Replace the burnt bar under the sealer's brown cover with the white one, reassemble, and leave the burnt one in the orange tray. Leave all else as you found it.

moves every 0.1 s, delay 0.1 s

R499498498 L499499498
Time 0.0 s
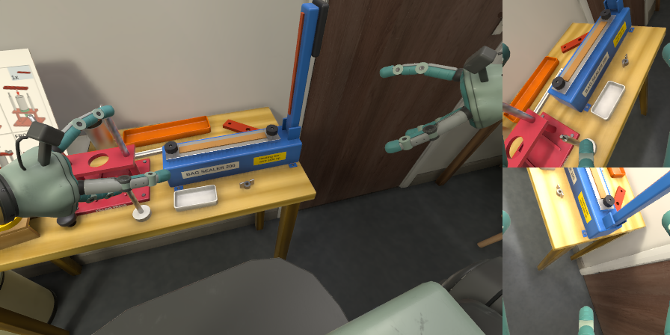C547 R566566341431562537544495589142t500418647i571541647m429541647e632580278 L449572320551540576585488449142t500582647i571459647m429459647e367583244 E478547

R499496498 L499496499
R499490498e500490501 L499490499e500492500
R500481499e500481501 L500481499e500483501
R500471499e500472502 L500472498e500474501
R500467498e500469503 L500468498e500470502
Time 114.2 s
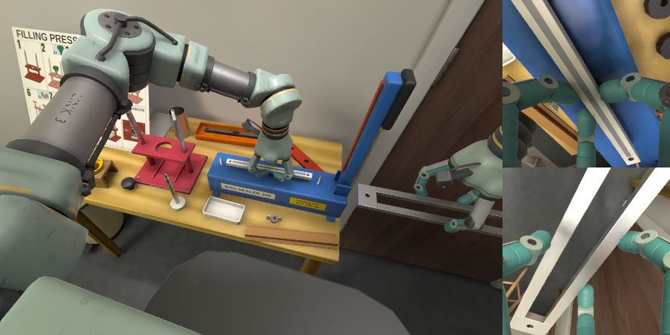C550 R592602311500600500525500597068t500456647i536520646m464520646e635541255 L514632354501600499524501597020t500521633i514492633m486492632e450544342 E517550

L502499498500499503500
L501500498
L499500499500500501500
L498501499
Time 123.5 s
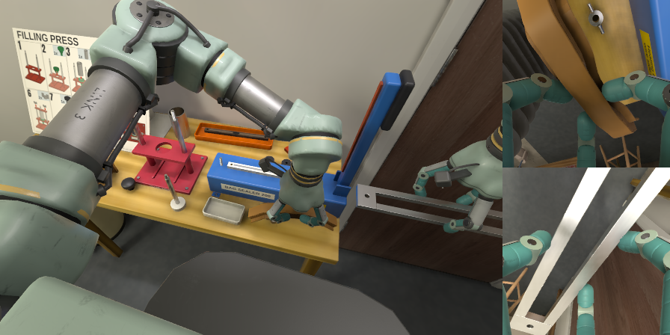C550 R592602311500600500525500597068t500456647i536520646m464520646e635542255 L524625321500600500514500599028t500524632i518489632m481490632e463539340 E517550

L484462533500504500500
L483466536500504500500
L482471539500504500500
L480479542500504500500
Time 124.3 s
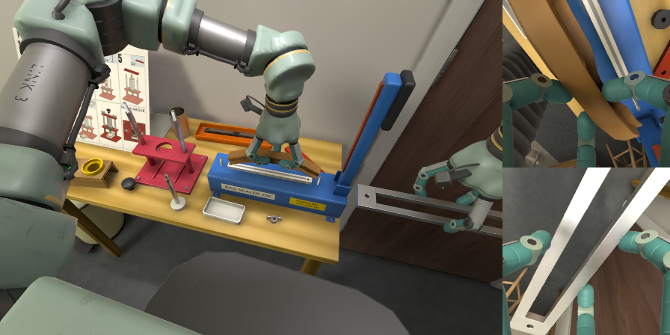C550 R592602311500600500525500597068t500456647i536520646m464520646e635542255 L513610348500600500523500597028t500524632i518489632m481490632e446529339 E517550

L493522512501502500500
L497524504
L498524500
L499522499
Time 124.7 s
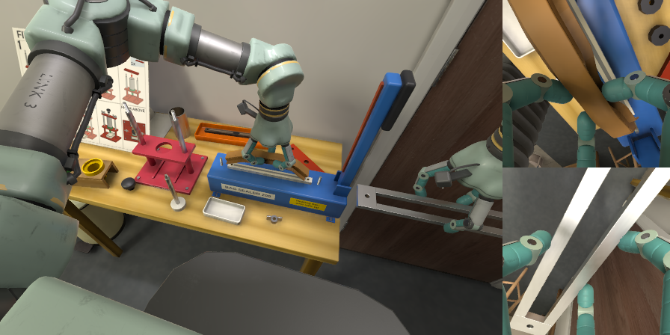C550 R592602311500600500525500597068t500456647i536520646m464520646e635542255 L511619352500600500525500597028t500524632i518489632m481490632e446534340 E517550

L499520500
L500515502
L500510504
L500505505
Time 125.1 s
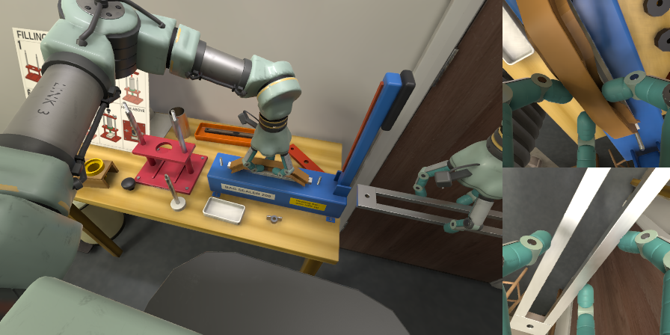C550 R592602311500600500525500597068t500456647i536520646m464520646e635542255 L511624352500600500525500597028t500524632i518489632m481490632e447538341 E517550

L501504506
L501504506
L501504506
L500505503
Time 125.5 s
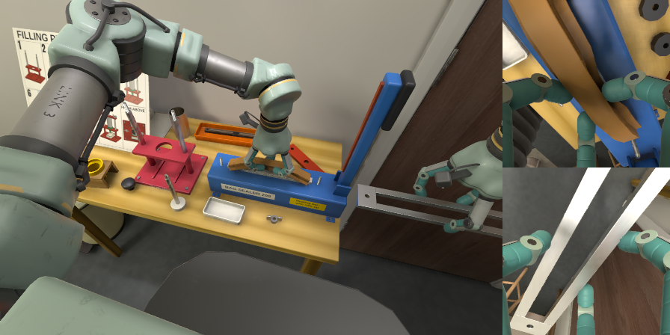C550 R592602311500600500525500597068t500456647i536520646m464520646e635542255 L512627355500600500525500597028t500524632i518489632m481490632e448540341 E517550

L499506499
L498508496
L498509496
L498509497
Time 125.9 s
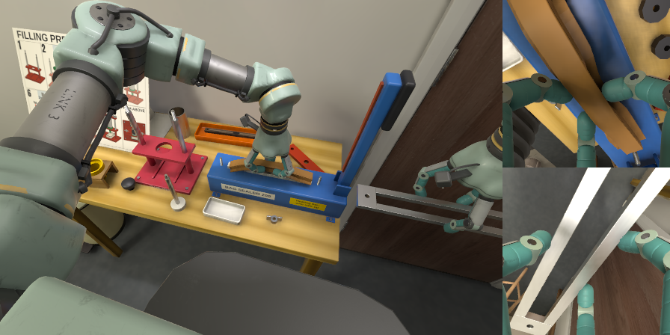C550 R592602311500600500525500597068t500456647i536520646m464520646e635542255 L512629355500600500525500597028t500524632i518489632m481490632e449541341 E517550

L498509498
L498506499
hold
hold
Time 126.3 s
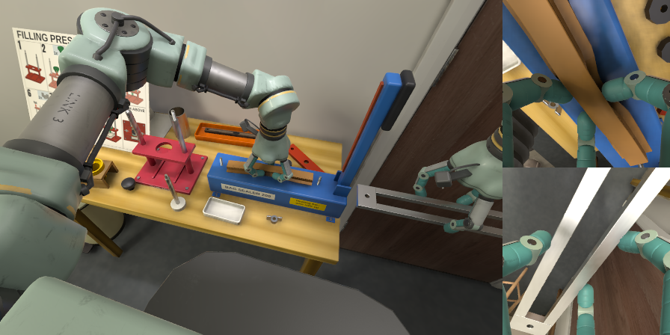C550 R592602311500600500525500597068t500456647i536520646m464520646e635542255 L512632354500600500525500597028t500524632i518489632m481490632e449544341 E517550

hold
hold
Lt500502500i502499500m498499500
Lt500505501i506497501m494496501
Lt500507500i509495500m492495500
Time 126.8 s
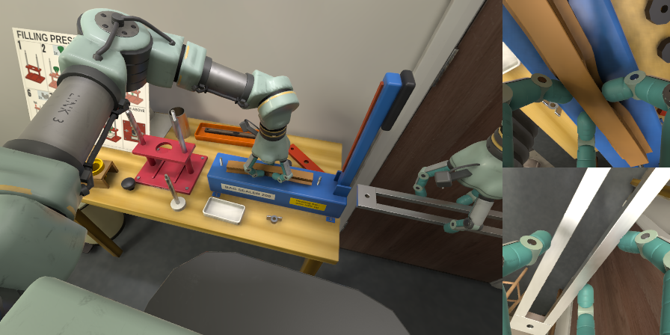C550 R592602311500600500525500597068t500456647i536520646m464520646e635542255 L512632354500600500525500597029t500525632i518489632m481489632e449544342 E517550

Lm493496500
hold
Lt500501500
hold
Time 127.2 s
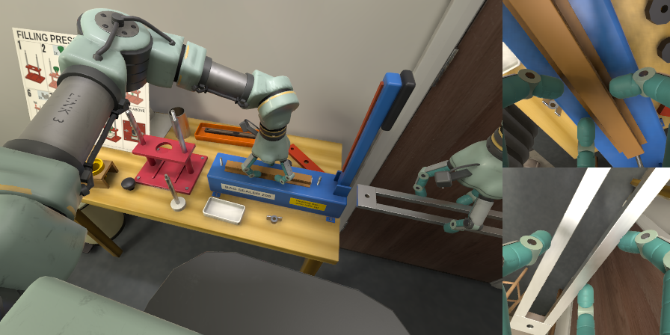C550 R592602311500600500525500597068t500456647i536520646m464520646e635542255 L512632354500600500525500597046t500532632i527484632m473485632e449544342 E517550

L499498499
L499494499
L499490499
L499487499
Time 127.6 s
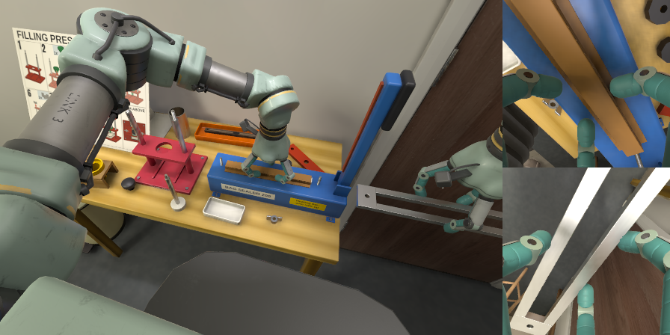C550 R592602311500600500525500597068t500456647i536520646m464520646e635542255 L512631354500600500525500597047t500532632i527484632m473484632e449543341 E517550

L499487499
L499490499
hold
hold
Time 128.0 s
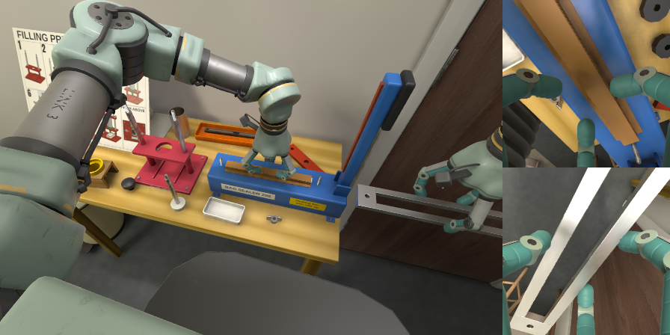C550 R592602311500600500525500597068t500456647i536520646m464520646e635542255 L512628354500600501525500597047t500532632i527484632m473484632e448541341 E517550

hold
L498502499t500500501
L497507500t500498500i498502499m502501499
L496511500i499501500m501501500
L496513500i498501499m502501499
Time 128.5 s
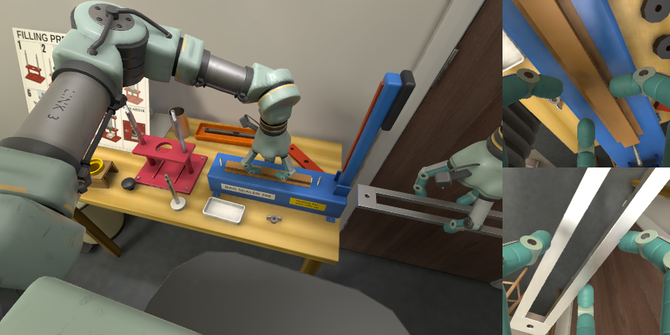C550 R592602311500600500525500597068t500456647i536520646m464520646e635542255 L512630355500600500525500597045t500531633i526485632m474485632e448542341 E517550

L497512500500499500500
L497511500i499501500
L498507499i499501500
Lt500500499
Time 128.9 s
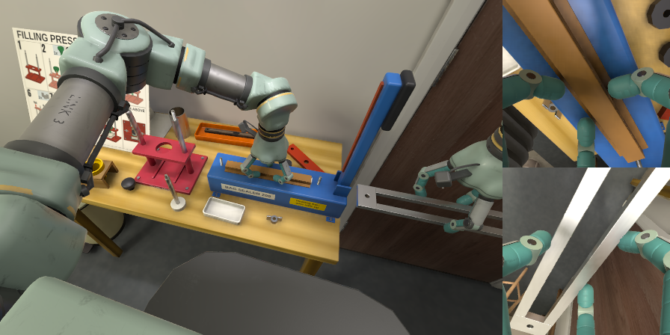C550 R592602311500600500525500597068t500456647i536520646m464520646e635542255 L511634355500600500524500597043t500530632i525486632m475485631e448545342 E517550

Lt500501500i501499501m499499501
hold
Lt500500501
Lt500498500i497502500m503502500
Lt500497500i496503500m504502500
Lt500495500m504502500
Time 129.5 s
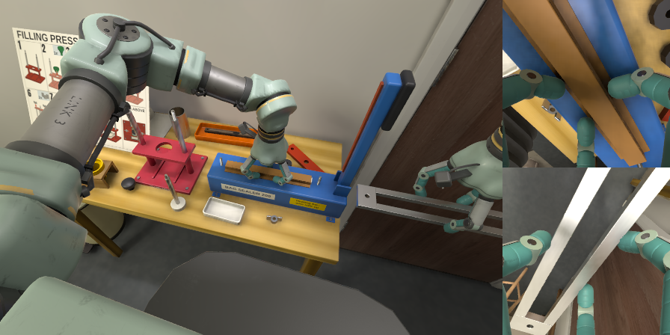C550 R592602311500600500525500597068t500456647i536520646m464520646e635542255 L511634355500600500524500597040t500529632i524486632m476486632e448545342 E517550

Lt500498499i499501499m501501499
Lt500498499i499500499
Lt500501500i499500500m500501500
Lt500500501i498501500m501501500
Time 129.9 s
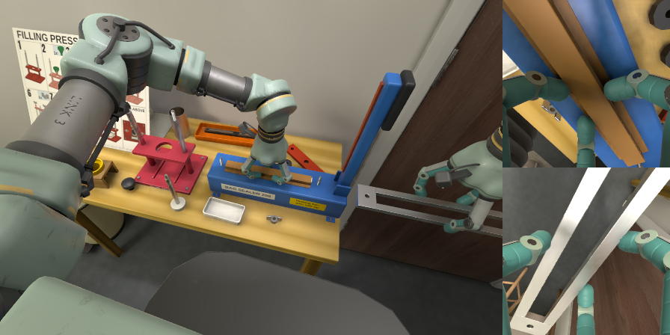C550 R592602311500600500525500597068t500456647i536520646m464520646e635542255 L511634355500600500524500597036t500526632i522487632m477487631e448545342 E517550

hold
Lt500498500i500500501m501500501
Li499501499m501500500
Li499501499
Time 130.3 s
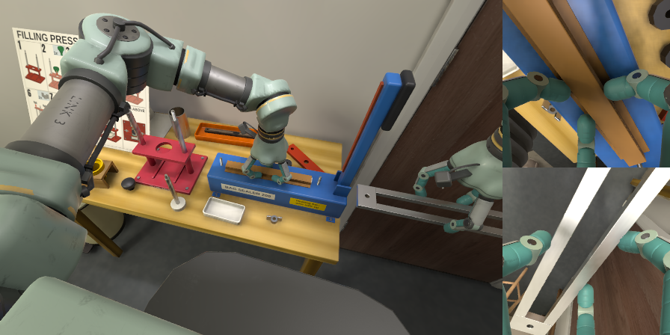C550 R592602311500600500525500597068t500456647i536520646m464520646e635542255 L511634355500600500524500597034t500526633i521488632m478487632e448545342 E517550

Li498501499
Li499501500m501501500
Lt500499499
Lt500498499
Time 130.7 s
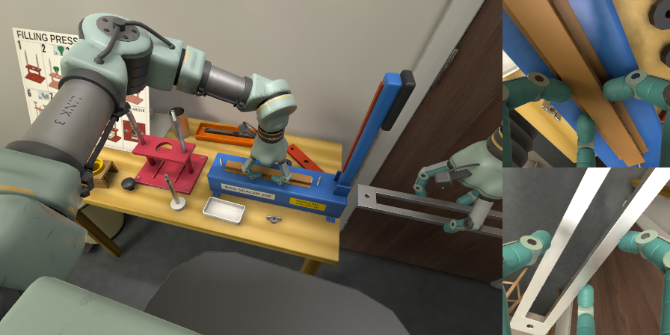C550 R592602311500600500525500597068t500456647i536520646m464520646e635542255 L511634355500600500524500597033t500525632i520488632m479488632e448545342 E517550

L500499499i499501500
L501499499
Lt500499500
hold
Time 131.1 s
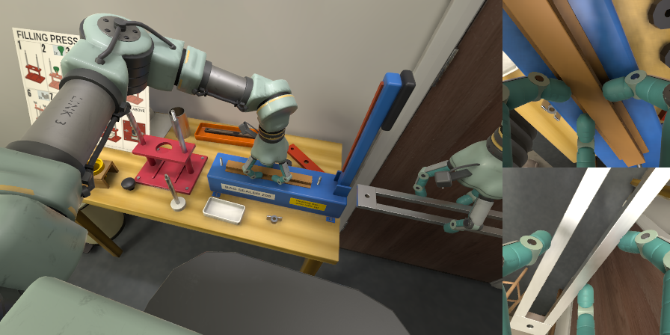C550 R592602311500600500525500597068t500456647i536520646m464520646e635542255 L512634355500600500524500597032t500525632i520488632m479488632e449545342 E517550

Li500501500
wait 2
Lt500499500
Lt500500499i499500500
Lt500502500i501499500m499499500
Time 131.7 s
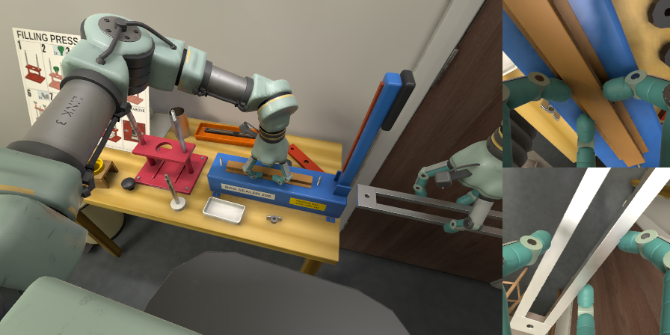C550 R592602311500600500525500597068t500456647i536520646m464520646e635542255 L512634355500600500524500597033t500525633i520488633m479488632e449545342 E517550

Lt500503500i503498500m497498500
Lt500504500i504498500m496498500
Lt500505500i506497500m495498500
Lt500503500
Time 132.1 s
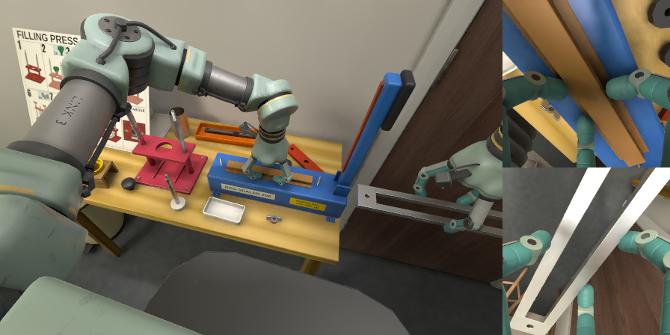C550 R592602311500600500525500597068t500456647i536520646m464520646e635542255 L512634355500600500524500597041t500530632i524486633m476486632e449545342 E517550

hold
hold
hold
L499496499m499499501
L499492499
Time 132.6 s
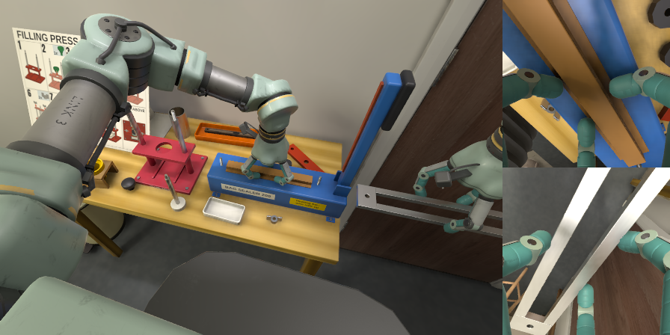C550 R592602311500600500525500597068t500456647i536520646m464520646e635542255 L512634355500600500524500597046t500531632i527484633m473485632e449545342 E517550

L499488499
L498486499
L498488499
hold
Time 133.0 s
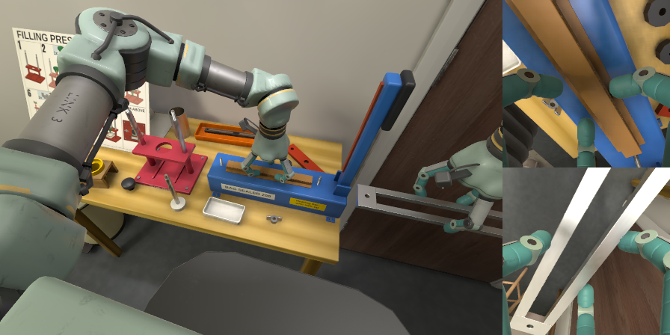C550 R592602311500600500525500597068t500456647i536520646m464520646e635542255 L512631355500600500524500597047t500531632i527484633m473484633e448543341 E517550

hold
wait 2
R494498500 L495495498
R489499501 L489492498501501499500
R481500504e492505517 L480485498503502498500
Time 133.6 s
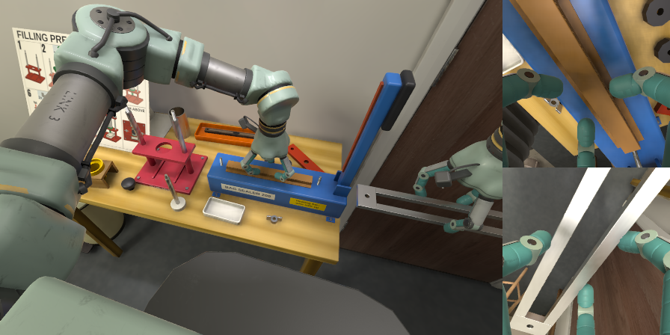C550 R591602311500600500525500597068t500456647i536520646m464520646e635542256 L511629355500600500524500597047t500531632i527484633m473484633e447541341 E517550

R474501506 L471480498504502497500e468483495
R465502508 L462474496506502496500
R460502509 L456469496507503496500
R457503511 L452467495507503495500
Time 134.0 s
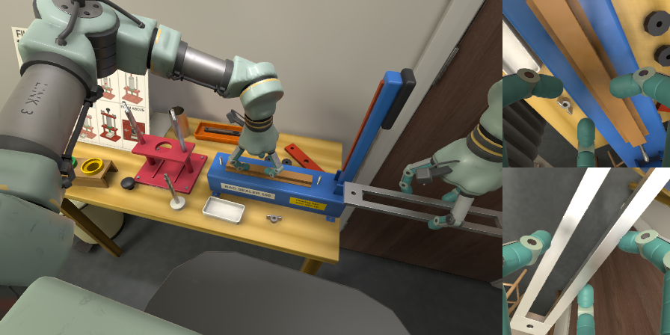C550 R583603314500600500525500597068t500456647i536520646m464520646e630543264 L501622354504600506526493596047t500531632i527484633m473484633e432534339 E517550

R456503511 L451466495507503495500
R456504512 L451466495507503495500
R456504512 L452467496507504496500
R457504512 L456470496506503496500
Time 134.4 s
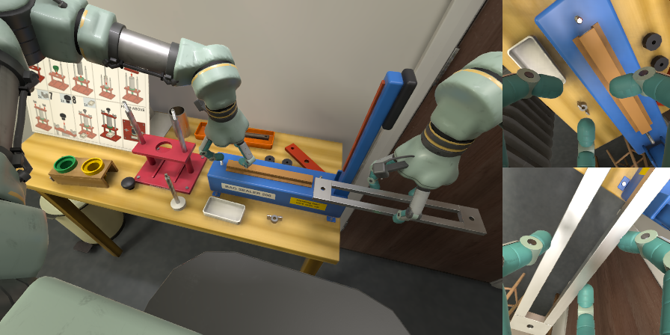C550 R570604317500600500525500597068t500456647i536520646m464520646e625543273 L487612354509599513529484594047t500531632i527484633m473484633e417529333 E517550

R458504512 L463474496505503497500
R458504513 L472480497504502498500
R459504515 L481486497503501499500
R459504516500499501500e464509530 L490492498
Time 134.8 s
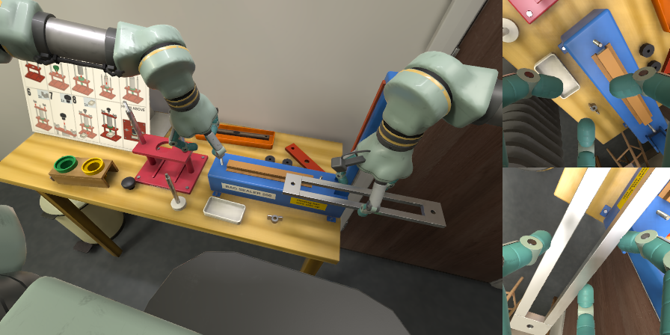C550 R554607323500600500525500597068t500456647i536520646m464520646e612545288 L473602353514597520532476592047t500531632i527484633m473484633e398527322 E517550

R460503517
R461503517
R461502518
R461502518
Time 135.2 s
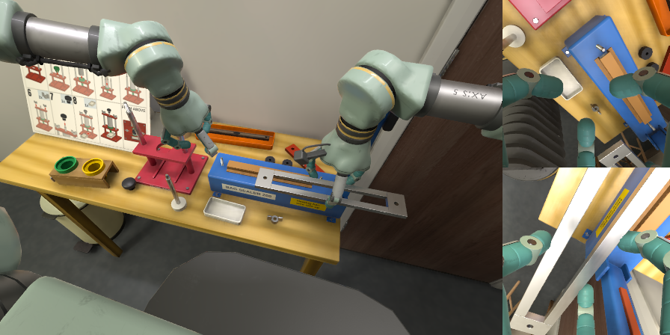C550 R540609329500600499525501597068t500456647i536520646m464520646e600548297 L471602353515597521531475592047t500531632i527484633m473484633e397527321 E517550

R461501519
R462502521
R464502523
R467503526e457506516
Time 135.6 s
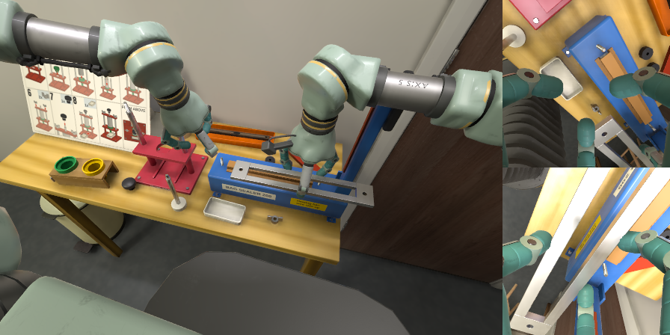C550 R526610337500600499525501597068t500456647i536520646m464520646e586548303 L471602353515597521531475592047t500531632i527484633m473484633e397527321 E517550

R470505529500500500500
R477508533
R484510535
R492512535
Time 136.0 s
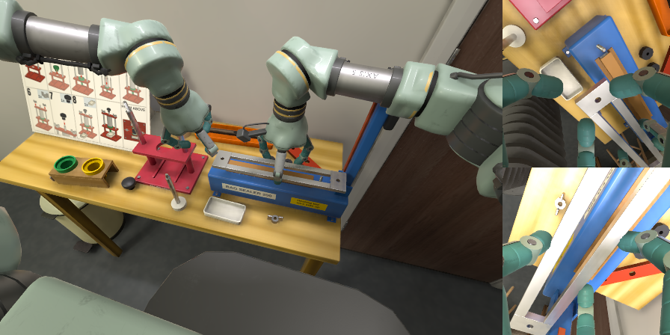C550 R516612348500600499525501597068t500456647i536520646m464520646e572550307 L472601353515597521531475592047t500531632i527484633m473484633e398527321 E517550

R496515531
R499518522
R500519512
R501517504
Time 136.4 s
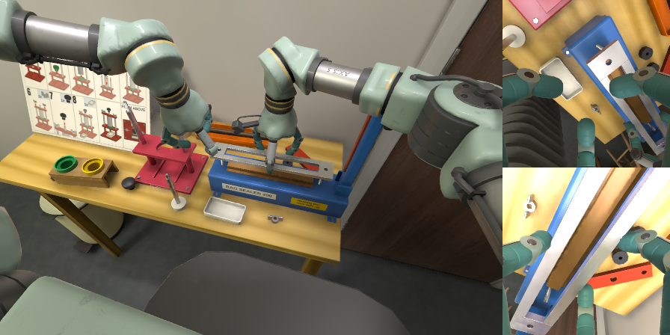C550 R514618358500600499525501597068t500456647i536520646m464520646e564553309 L472601353515597521531475592047t500531632i527484633m473484633e398527321 E517550

R501512500
R501506498
hold
hold
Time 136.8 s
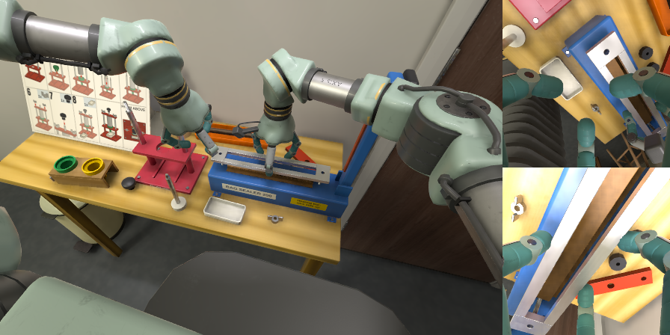C550 R514623359500600499524501597068t500456647i536520646m464520646e564556309 L472601353515597521532475592047t500531632i527484633m473484633e398527321 E517550

hold
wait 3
R502497497 L502498498
hold
hold
